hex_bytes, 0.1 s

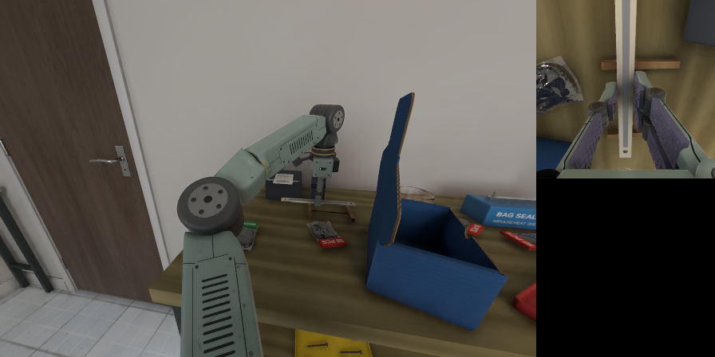R 158 258 514, 3 100 9, 16 -10 98, 18. Base. Camera 1387, 0 35 94, 100 0 0

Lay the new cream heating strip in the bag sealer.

87170D7AB7A38177EFE62800800800
